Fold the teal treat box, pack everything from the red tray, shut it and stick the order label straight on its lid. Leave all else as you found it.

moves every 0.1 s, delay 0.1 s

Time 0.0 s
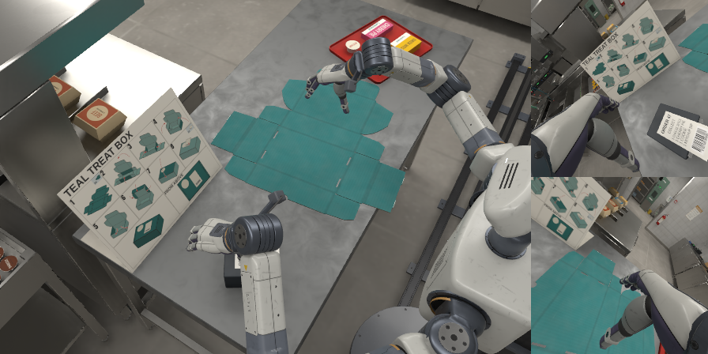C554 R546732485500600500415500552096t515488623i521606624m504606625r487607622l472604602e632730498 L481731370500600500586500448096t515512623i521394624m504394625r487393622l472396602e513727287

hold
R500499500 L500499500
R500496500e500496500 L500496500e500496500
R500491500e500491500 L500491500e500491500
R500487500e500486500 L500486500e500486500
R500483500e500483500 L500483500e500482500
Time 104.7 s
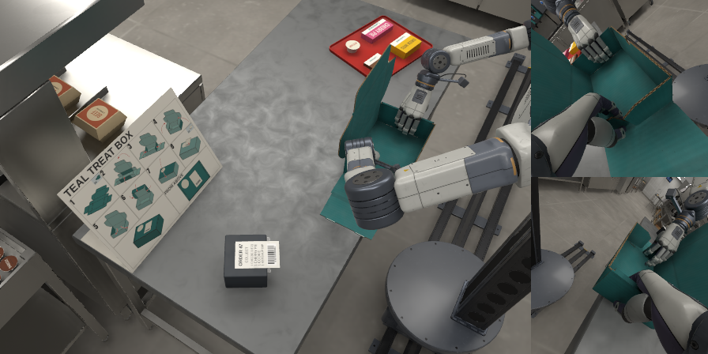C554 R623785509499600500451499413003t516548621i522566624m504567624r487566621l473569609e709718546 L578784458494599491451489414023t515456622i521442621m503393625r488398622l472418609e556688376

R497513502
R497514502
R497515502
R497516501
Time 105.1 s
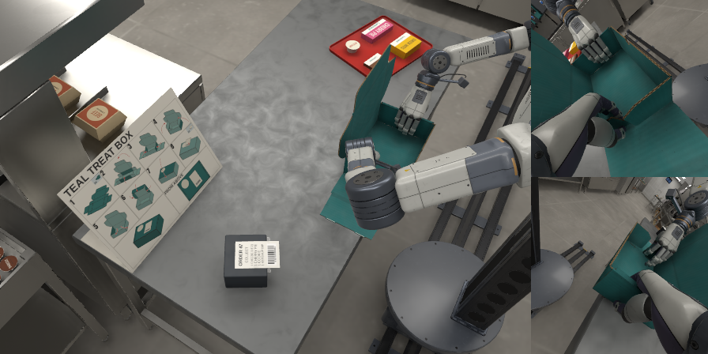C554 R623785509499600499451499413003t516549621i521566624m504567624r488566621l473569609e709718545 L578784458493599491451489413023t515456622i521442621m502393625r488398622l472418609e556688376

R497515501
R497514501
hold
R498514501501501499500
hold
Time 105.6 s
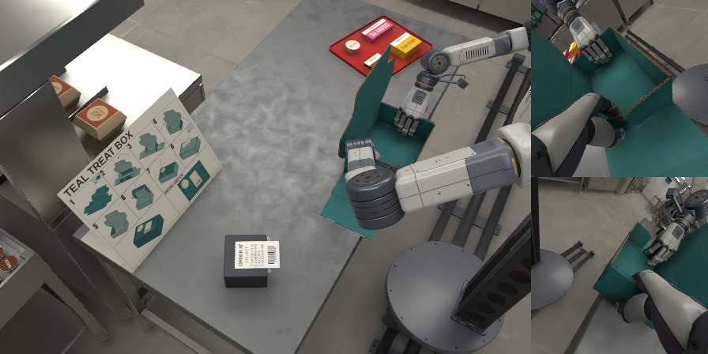C554 R623786509498600499451498413003t517548621i520566624m504566623r488566621l473569609e709718545 L578784458493599491451489413023t515456622i521442621m502393625r488398622l472418609e556688376

hold
R497515501
R497516501
R498517501
hold
R498518501
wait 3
R498519502
R498520502
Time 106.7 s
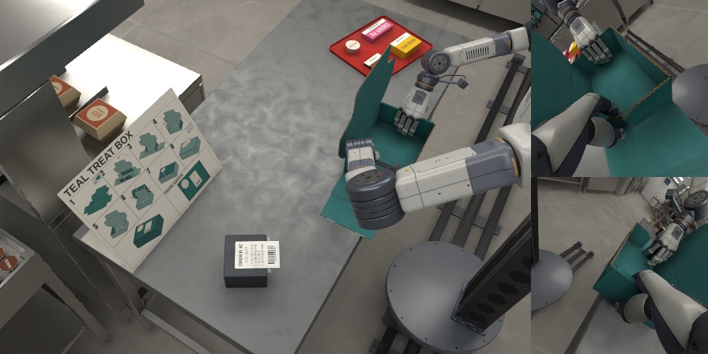C554 R623786509498600498451498413003t517548622i520565624m504566623r488566621l473569609e709719545 L578784457493599491451489413023t515456622i521442621m502393625r488398622l472418609e556688376

R498521502
hold
R498521502
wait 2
R498520502501501499500t503528484i500487497m500495499r500496499 Lm500499500
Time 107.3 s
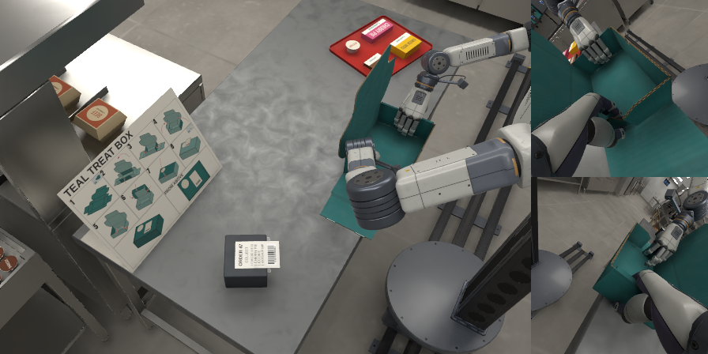C554 R622786509498600498451497413003t517547622i520565623m504565623r488565621l473569609e709719545 L578784457493599491451489413023t515456622i521442621m502393625r488398622l472418609e556688376

R498519503499501500500t503524487i500490497m500497499r500497499
R499519503498501500500t502521489i500492498m500498500
R499518503498501501500t501519491i499493499m500498500r500498500l500499500 Lm500499501
R499517503497501501500t501517492i499494500m500499500
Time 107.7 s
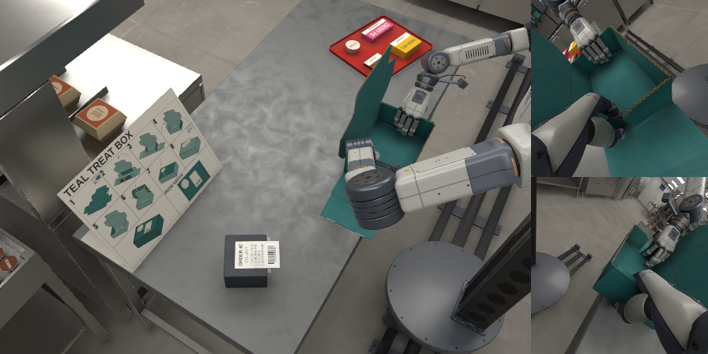C554 R622786509495600494451493413003t517547622i521565623m504566623r488565621l473569609e710719545 L578784457493599491451489413023t515456622i521442621m502393624r488398622l472418609e556688376

R499517503497501501500t501516493 Lm500500501
R499516503497501500500i500496500r500499500
R500516503498502500500t501516493
R500516503498502500500i500497500
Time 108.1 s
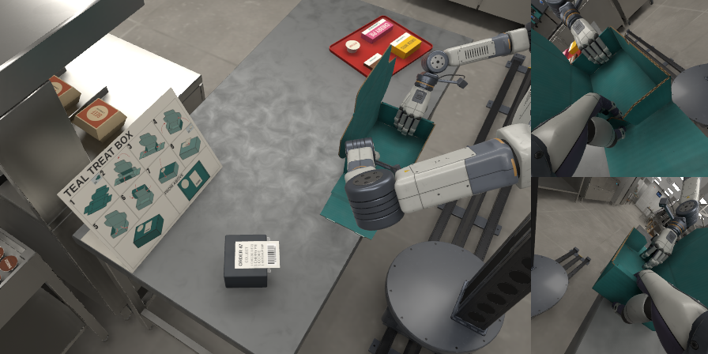C554 R622787509494599491453489413004t517545623i521564623m504565623r488565621l473569609e710719544 L578784457493599491451489413024t515456622i521442621m502392624r488398622l472418609e556688376

Rt500515493
Rl500499500
Rt500515494
Rr499500500
Rm500500501
R500515503499503499500t500511495i500498500l500499500
R500508499504503496500t500504499i500499500m500500499r501500500
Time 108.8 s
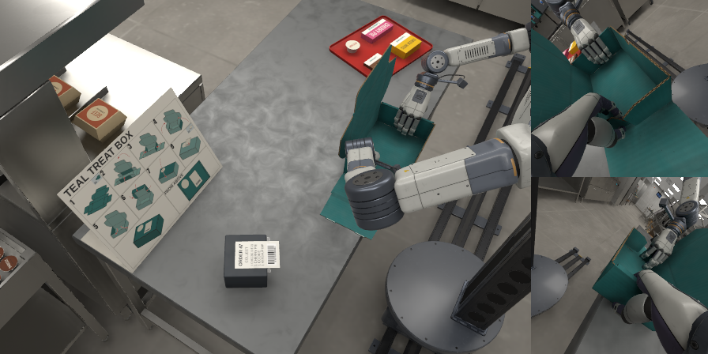C554 R622787509493599491453489413004t517545622i521564623m504565624r487565622l472569609e710719544 L578784457494599491451489414024t515456622i521442621m502392624r488398622l472418609e556688376

R499500495508503494500t500499500i500501500m500501500r501501500l500501500
R498499494506503495500t500497500i500503500m500503500r501503500l500504500
R497499494t501496499i500505500m500505500r500505500l500506500 Lm499498501
R497497495t500474500i500519502m500517501r500512500l500516500
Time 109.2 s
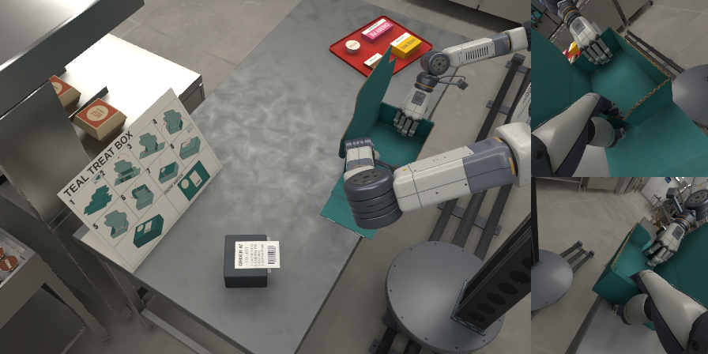C554 R622786508499600500450499413010t516541623i521565623m504566623r488566622l472570609e709719545 L578784458494599491451489414023t515456622i521442621m503394624r488398622l472418609e556688376

R498494497t500461499i500525502m500521502r500519500l500518500
R498490500t499465499i500518501r500517500l501511500
R499484501t499485500i500505500m500506501
R500472501t499500501l500501500
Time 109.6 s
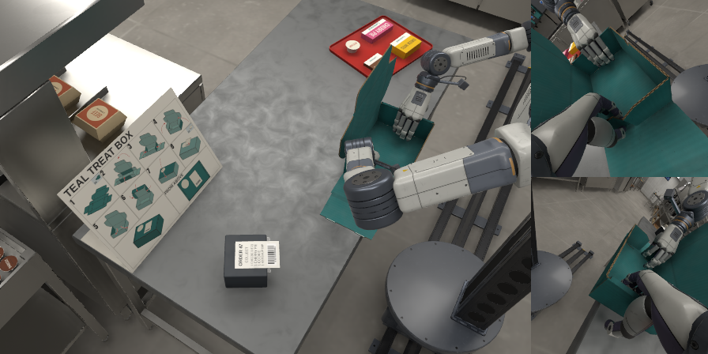C554 R621783506499600500449499414068t516505624i521589625m504587625r488585622l472590609e709718545 L578784457494599491451489414023t515456622i521442621m502393624r488398622l472418609e556688376

R500463501
R499461501
R497465499500502500500
R492474494500506500500
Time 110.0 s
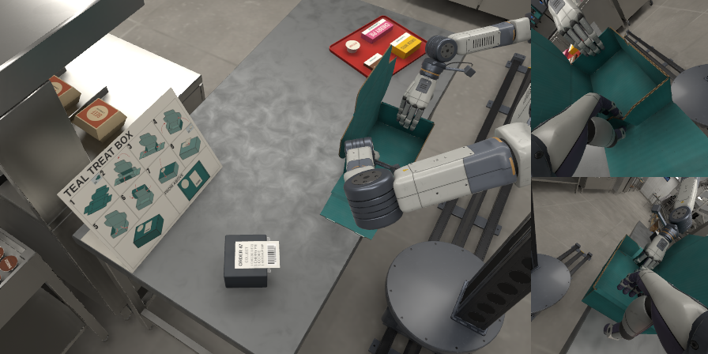C554 R622769506499600500449499414068t515505625i521588625m504588626r488588622l473591609e710714549 L578784458494599491451489414023t515456622i521442621m502393624r488398622l472418609e556688376

R485485488500510499500
R475493480500517499500
R468499473500522500500
R467503471499523501500
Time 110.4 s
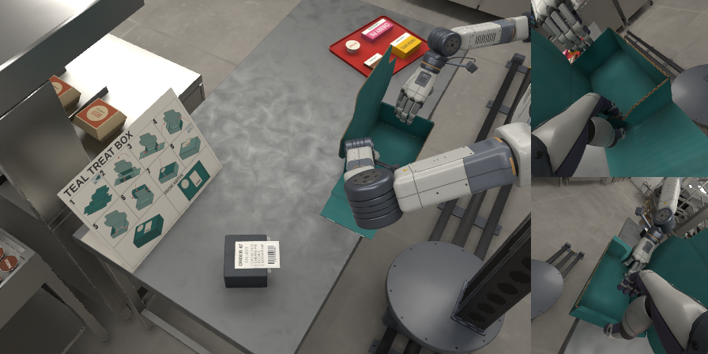C554 R616761501500600500437500423068t515505625i521588625m504588626r488588622l473591609e706716548 L578784458494599491451489414023t515456622i521442621m502393624r488398622l472418609e556688376

R470506474499521500500
R478515482500516500500
R486524489500510500500
R493536495
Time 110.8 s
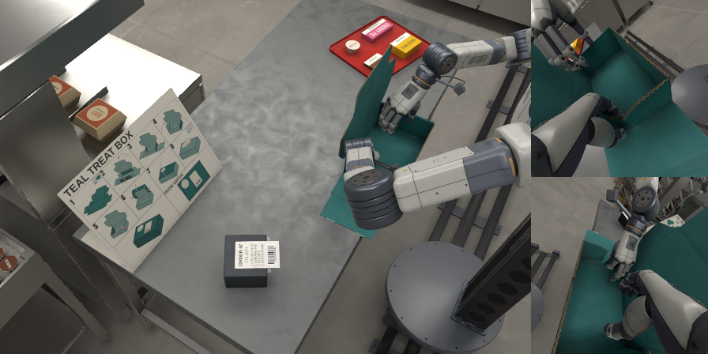C554 R604763490500600500417500444068t515505625i521588625m504588626r488588622l473591609e697727537 L578784458494599491451489414023t515456622i521442621m502393624r488398622l472418609e556688376

R498543498500501500500
R500541501
R500535500 L500507498
R499526501 L500504498
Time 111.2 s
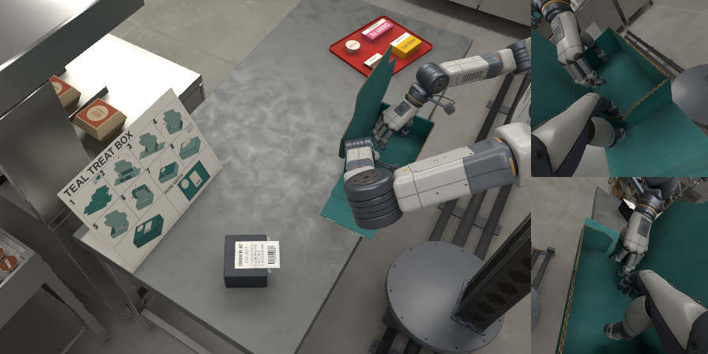C554 R603779489500600500415500448068t515505625i521588625m504588626r488588622l473591609e698731532 L578784458494599491451489414023t515456622i521442621m502393624r488398622l472418609e556688376

R499517501 L500501498
R500509501 L500500498
Rm500502500 L500500499
Rt500502500 Lm500502501
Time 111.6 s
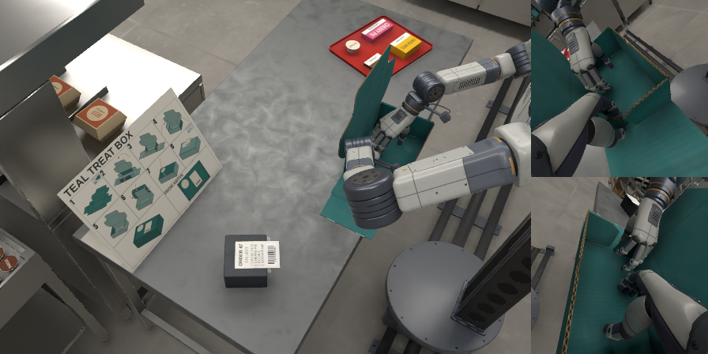C554 R602786489499600499415499448068t515504624i521588625m504586625r488588622l473591609e699732530 L577784457494599490451488414024t515456622i521442622m502391625r488398622l472418609e556687376

hold
R501506501m499502500
Rm499503501
Rt500502500
hold
Rt500503500 Lt501493497i500505498
Lt500497499i500502499m500501500
Ri499500500m500504501 Lt500501500i500499500m500500501r500499500l500499500
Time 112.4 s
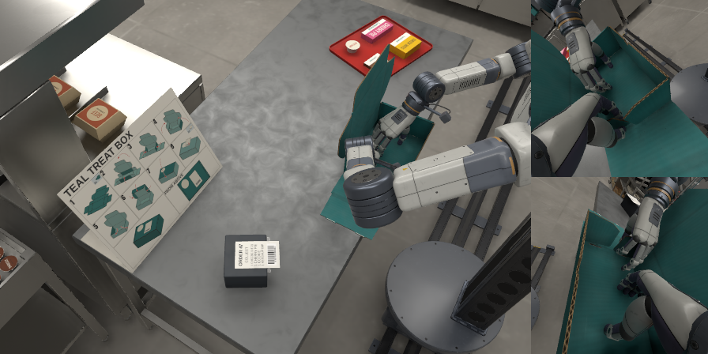C554 R602786489499600500415499447068t515505624i521588625m504587625r488588622l473591609e699732530 L578784457493599489451487414025t515457623i522442622m502391625r488398622l472418609e556687376

L499501500t500503500i500497500m500500501r500496500l500497500
Rt500504500 L499501500t500504500i500496500m501500500r500497500
Rt499504501 Lm500500499r500502500l500502500
Ri501500500 Lr500506500l500504500
Rm499504501 Lr500508500l500504500
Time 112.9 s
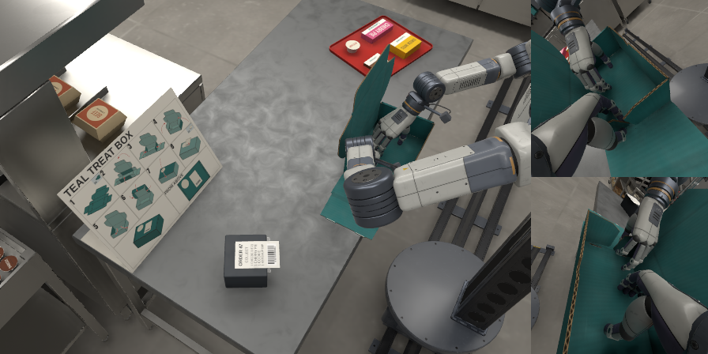C554 R602786489499600500415499448068t515505624i520588625m504588625r488588622l473591609e699732530 L578784457493599488451487414031t514461623i522438622m502390624r488397622l472417609e556687376

R501506501500500500500 Lm501500500r500509500l500502500
Lm501500501r500509500
Rm500504501 Lm501501501r500509500
Lr500509500
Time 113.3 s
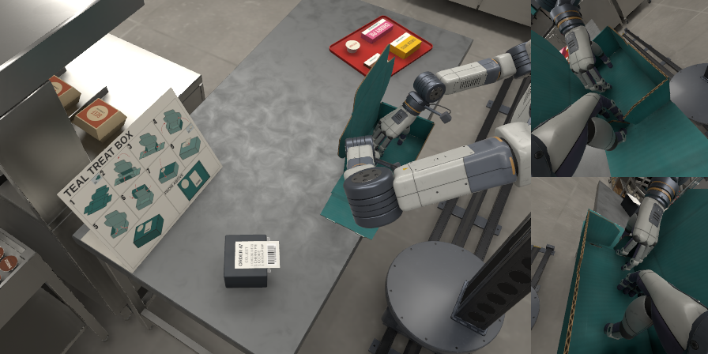C554 R602786489499600500415500448067t515506625i521588625m504588625r488588622l473591609e699732530 L578784457493599488451487414032t514461623i522438622m502390624r488408622l472420609e556687376

Rt500503500 L499500500r500509500
L500494500r500509500
L500486500r500507500
L501474500t500511501i500492502m500501500
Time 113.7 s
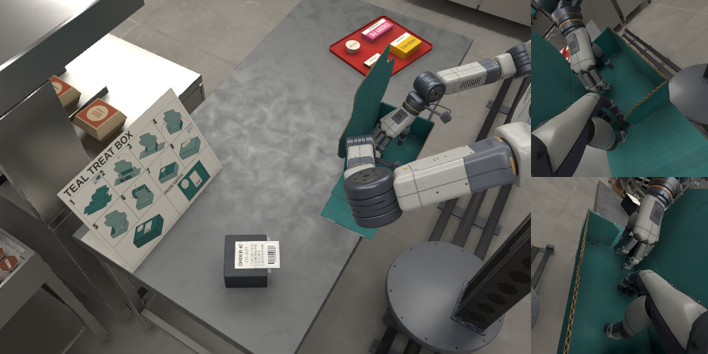C554 R602786489499600500415499448067t515506625i521588625m504588625r488588622l473591609e699732530 L578782456493599488451486414032t514461623i522438622m502391625r488419622l472420609e556686376

L503465498m500502500e496480490
L507461496t500518501i500491502m501505500e496477488
L510463494t501514501i500493502m501508500e498480487
L509472495i499494501m501510500
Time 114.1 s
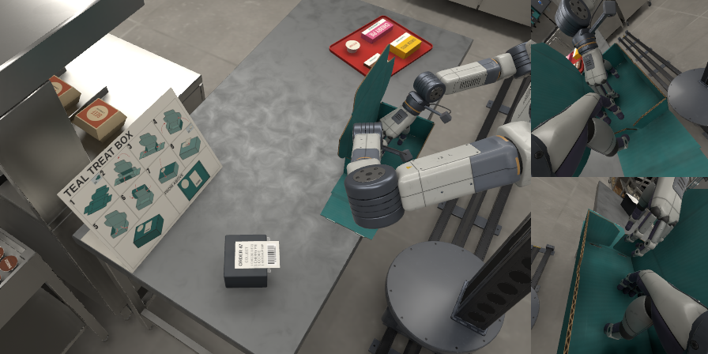C554 R602786489499600500415499448067t515506625i521588625m504588625r488588622l473591609e699732530 L580767455493599488451486414049t514476624i522428624m503395625r488422622l472420609e555679372

L506481496t500505501m501510501
L504492498t500503500i500498500m501510500
Lm500509500
L499500501m500509500
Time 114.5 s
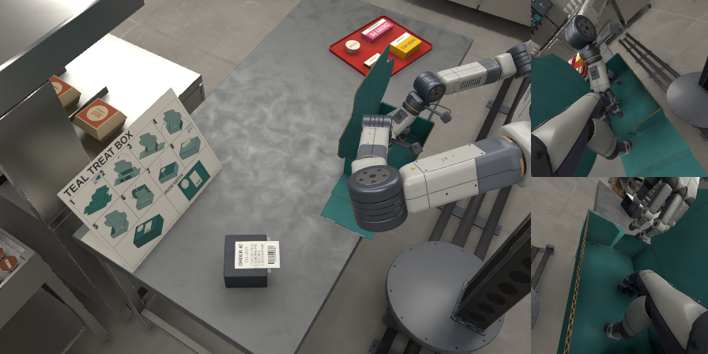C554 R602786489499600500415499448067t515506625i521588625m504588625r488588622l473591609e699732530 L583760454493599488451486414053t515484625i521423625m504408625r488422622l472420609e555675368

Rt499503499 Lm500509500
Li500499500m500509500
L499501499501501498500m500507500
R500506501 L500503493503502490500
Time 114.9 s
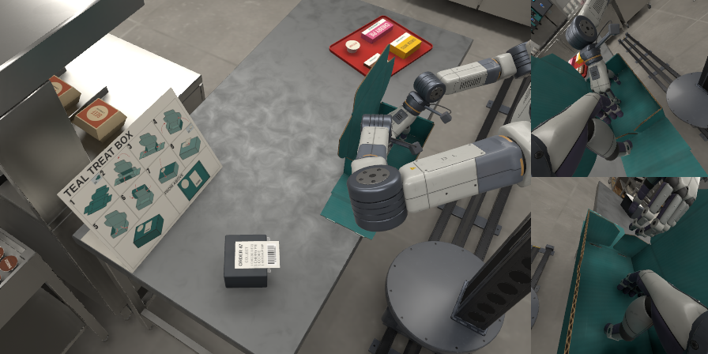C554 R602786489499600500415499448068t515505624i521588625m504588625r488588622l473591609e699732530 L583760454493599488450486414048t515484624i521423625m504419625r488422622l472420609e555675368

L502506486506501482500
Rt499503501 L507510476513491484500
L511512468517481489500
L512510469514482494500
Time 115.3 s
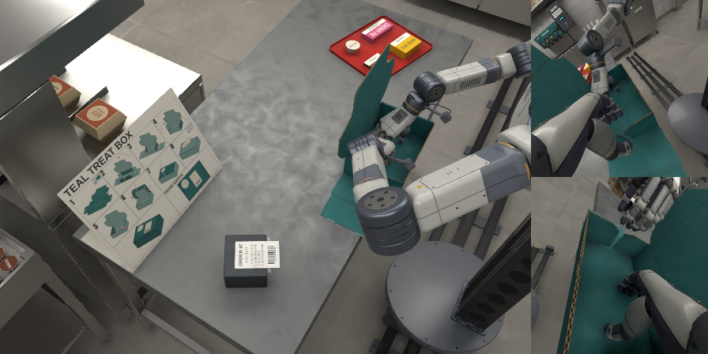C554 R602786489499600499415499448068t515505624i521588625m504588625r488588622l473591609e699732530 L586763447513599502456508411047t515484624i521422625m504422625r488422622l472420609e559678357

L509507477510487496500
L507506485508490496500
L506507486508490495500
L505507485508491496500e522508476
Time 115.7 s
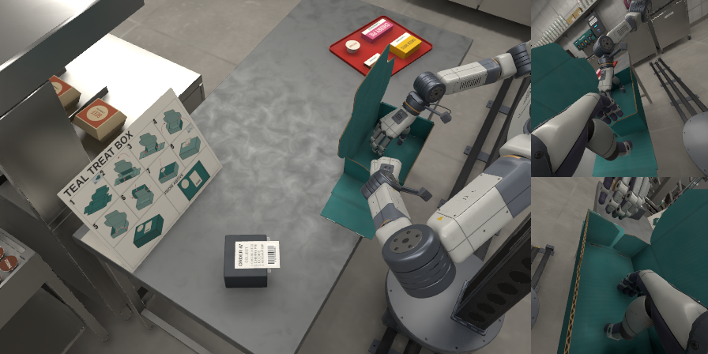C554 R602786489499600500415499448067t515505624i521588625m504588625r488588622l473591609e699732530 L591765438517596520475524406047t515484624i521422625m504422625r488422622l472420609e570680340

L506507484508491496500e524508475
L506506485508491496500e526510477
L506507484507492496500
L505507485507492497500
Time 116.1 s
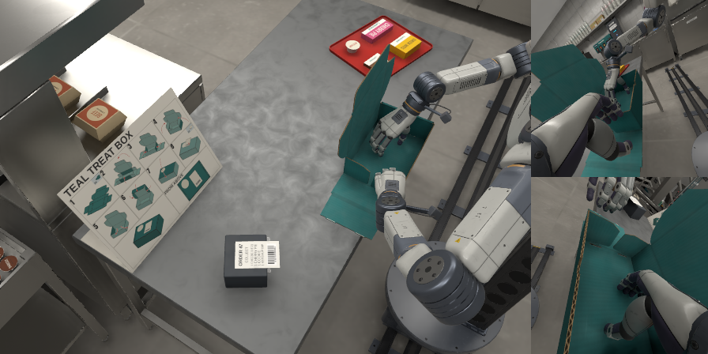C554 R602786489499600500415499448067t515505624i521588625m504588625r488588622l473591609e699732530 L594768432519592534489536407047t515484624i521422625m504422625r488422622l472420609e580684330

Rt500504501m499504501 L506507485507492496500
L506506485508493496500e522506486
L505506486508493497500e519504489
L505507486508492497500e517503490
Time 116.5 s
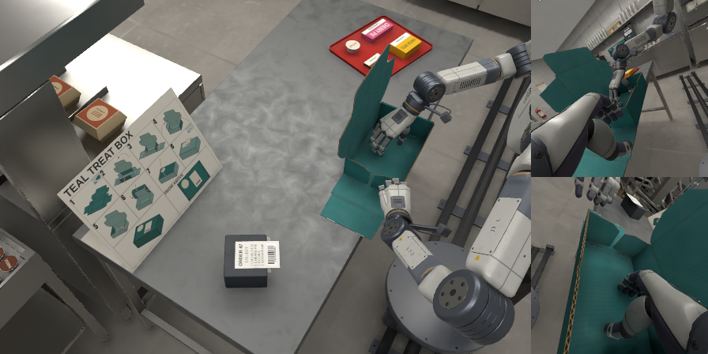C554 R602786489499600500415499448067t515506625i521588625m504588625r488588622l473591609e699732530 L596770426519587545501546411047t515484624i521422625m504422625r488422622l472420609e591687322

Rt500501500i500499500m500502501 L508508484509489496500e520504489
Rt500504500i500497500m500499500 L511509478512484497500e525506488
Rt500510500i500494501m500497500 L513511474514479498500e531509488
Rt500513499i500493500m500496499 L511511475513479498500e532512490
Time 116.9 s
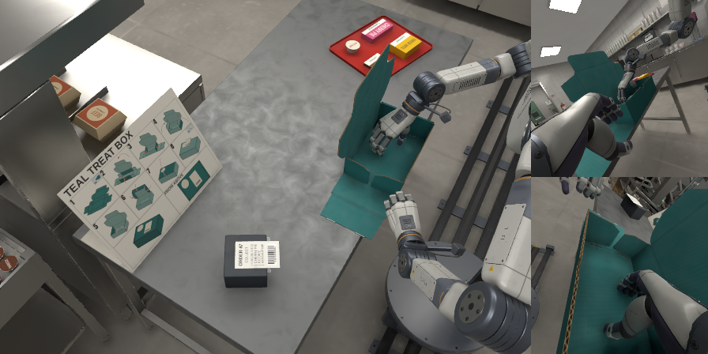C554 R602786489499600500415499448067t515505625i521586625m504588625r488588622l473591609e699732530 L600773418513578561519559421047t515484624i521422625m504422625r488422622l472420609e599689318

Rt500512500i500496500m500497500 L509509480510481496500
Rt500509500i500498500m500499500 L506506489507488496500
Rt500506500i499500500m500501500 L502503496503495498500
Rt500504500i500501500m500502500
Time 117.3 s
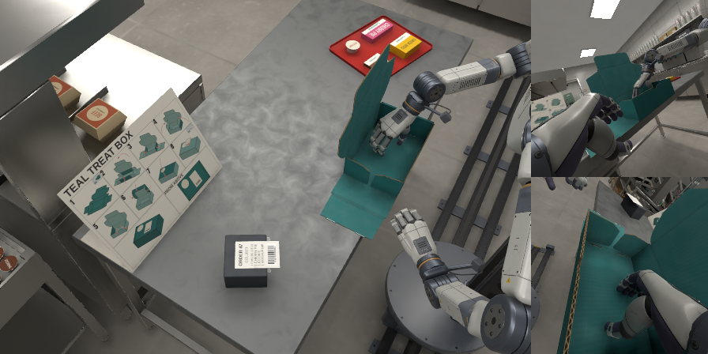C554 R602786489499600500415500448062t515508625i521584626m504585625r488588622l473591609e699732530 L604775411500569573538567437047t515484624i521422625m504422625r488422622l472420609e611693315

Rt500503500i500502500 L499500501
Rt500502500 Lt500499500i500499500m500498500r500498500l500497500
Rt500501500i500503500 Lt502483500i500486500m500484500r500483500l503494499
Rm500501500 Lt502480500i499487500m500481501r500482500l502486497
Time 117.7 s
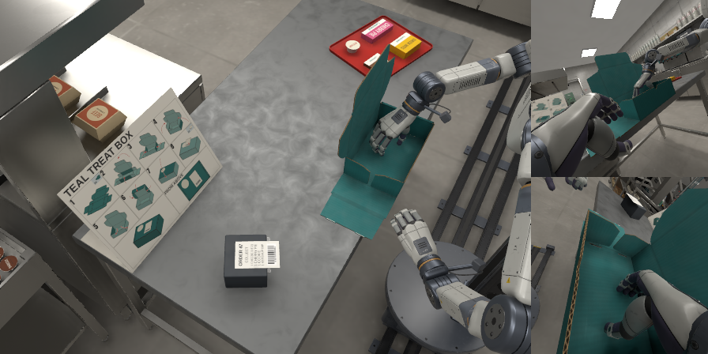C554 R602786489499600500415499448063t515507624i521583625m504586625r488588622l473591609e699732530 L604775411500569573539567437047t515483624i521421625m504420625r488421622l472418609e611693315

Li500482498m500481500r499482499l501487496
Ri500504500 Lt501492500i500487498m500481498r499483497l499490497
Rt500501500 Li501490499m500483497r499486497l499493497
Li500494500m500487498r500490498
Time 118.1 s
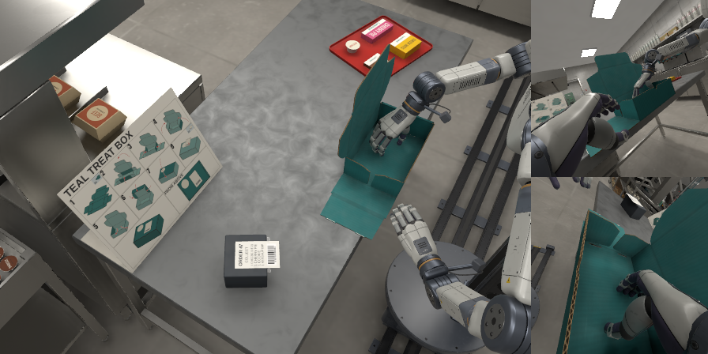C554 R602786489499600500415499448064t515507624i521584625m504587625r488588622l473591609e699732530 L604775411500569573539567436052t517464625i521400624m504394625r487395620l473403605e611693315

Li500495500m500491499r500493499l499496498
Li500494499r500494499l500498499
Rt500500501 Li501493498r500495499l500499500
Li501492497
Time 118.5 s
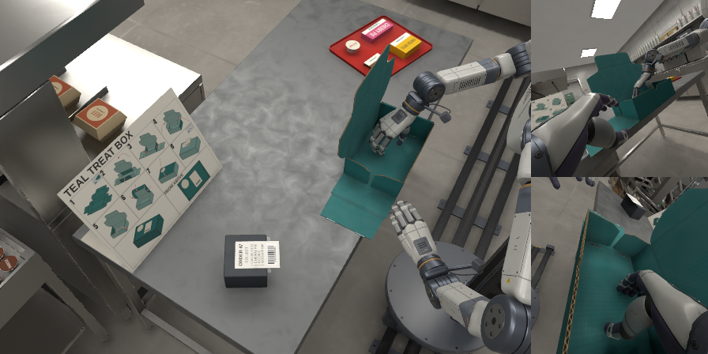C554 R602786489499600500415499448064t515507624i521584625m504587625r488588622l473591609e699732530 L604775412500569573539567436061t517464625i522392623m504382623r487385618l473399603e611693315

Li501493497l500499500
Rt500501500 Li500496498l499497499
Rt500503499i500499500
Rt500505499 L501504501502497502500
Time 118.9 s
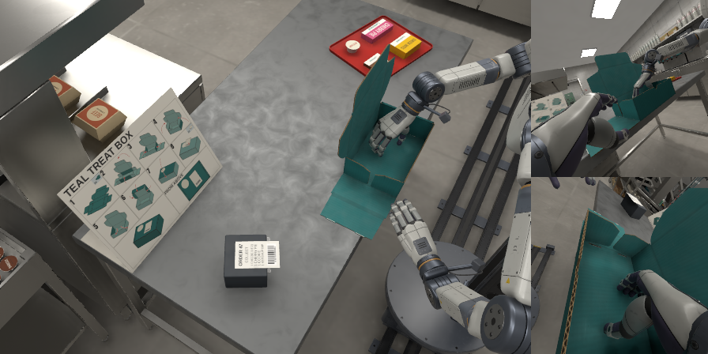C554 R602786489500600500415500448066t515506625i521587625m504587625r488588622l473591609e698732530 L604775411500569573539567436065t517463625i522385620m504382623r487383618l472397603e611693315

Rt500504500 L503510502505494504500
Rt500503500 L506519504509488507500
Ri500499500 L509527506514482510500
Rt500502500 L510533507515480512500
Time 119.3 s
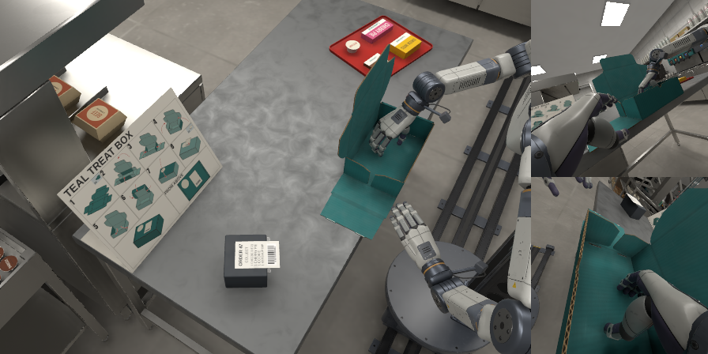C554 R602786489499600500415499448066t515506624i521587625m504587625r488588622l473591609e699732530 L605781413486561578540576448065t517463625i522384620m504382623r487383618l472397603e619701317

L508535508514482511500
L503538509510487508500
Ri499500500 L499544509505493504500
Rt500501500 L494544508502497502500
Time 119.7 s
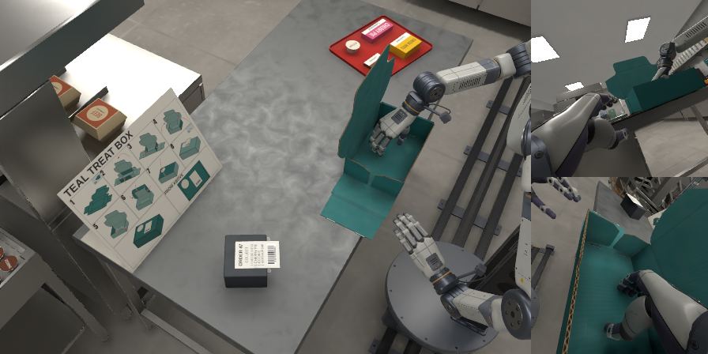C554 R602786489499600500415499448066t515506624i521587625m504587625r488588622l473591609e698732530 L606795416460542581537589473065t517463625i522384620m504382623r487383618l472397603e637723333

L492538506
L487528508
Rt500501501 L480516513
L477506515
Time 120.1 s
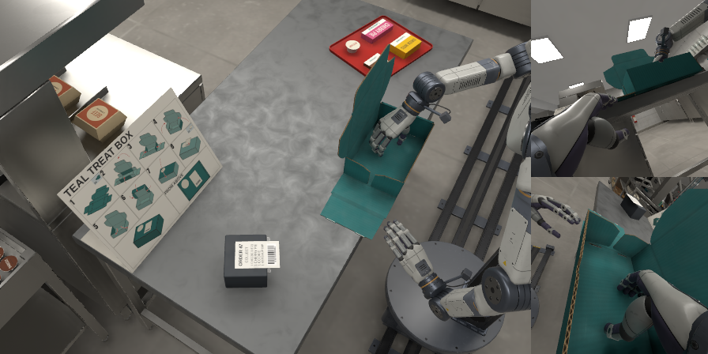C554 R602786489499600500415499448066t515506624i521587625m504587625r488588622l473591609e699732530 L602809419458540581536590475065t517463625i522384620m504382623r487383618l472397603e637735351

L478499514499501499500
L484491509499502498500
L490481504499505498500
L494474503499508497500r497498499
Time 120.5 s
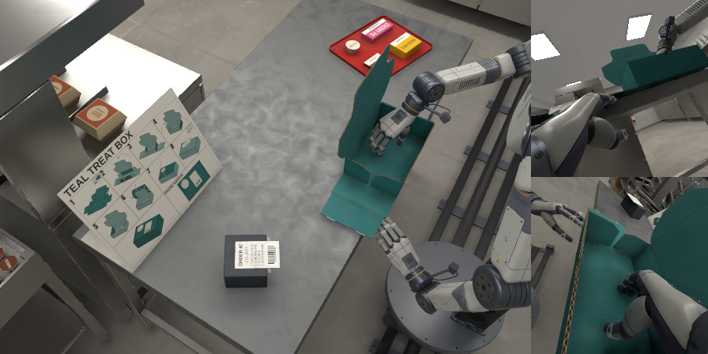C554 R602786489500600500415500448066t515506624i520587625m504587625r488588622l473591609e698732530 L595807424461542582537589473065t517463625i522384620m504382624r489387619l472397603e633736352

Ri501500500 L496471505499512496500m500498499r494492497e478477467
L497471508498514494500r491487494
L501474510497515494500i501499500r496492497
L504477508495514494500i501500500r502501501
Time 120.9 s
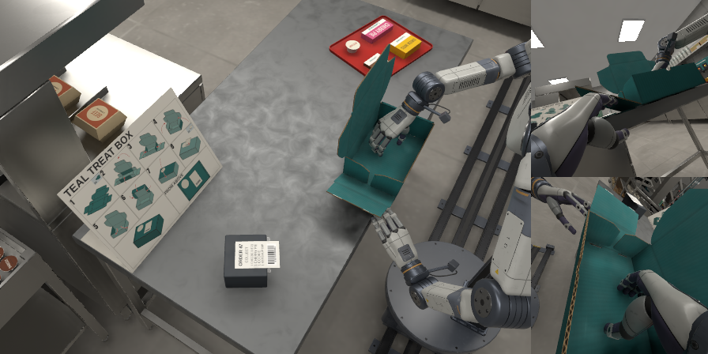C554 R602786489500600500415500448066t516506624i521587625m504587625r488588622l473591609e698732530 L595796426478545586538586465064t517463625i521388621m504381623r482379616l472397603e625728339

L502481505492514494500i502499500m500501501r504505502
L503485504492510492500i503494498r503505502
L505488505494504489500i504492497
L509491506496498486500i505488494
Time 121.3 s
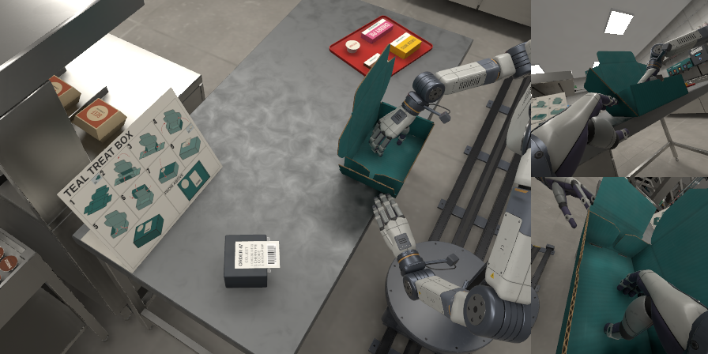C554 R602786489500600500415500448066t515506624i521587625m504587625r488588622l473591609e698732530 L597789428497555583540577450064t517463625i522388622m504381624r486383618l472397603e616718331

L510492506497494485500i504486492
L510493506498492485500
L510493506499491486500i500496498
L509493507499491486500i498504503
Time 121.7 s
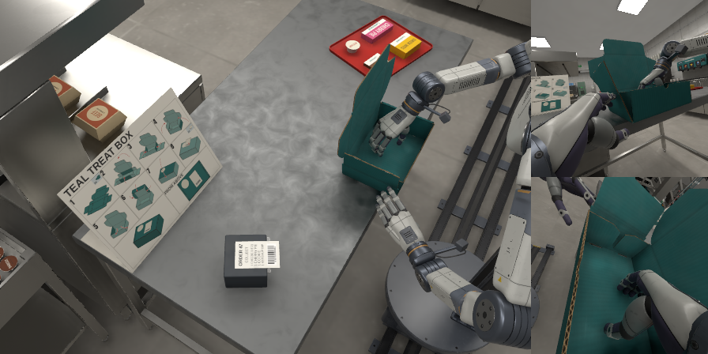C554 R602786489500600500415500448066t515506624i521587625m504587625r488588622l473591609e698732530 L601786430503558581560564452070t517463625i525375614m504382624r486383618l472397603e618715327

L509492508499491485500
L508492508498491485500
L509493508498492485500
L507492510499492485500
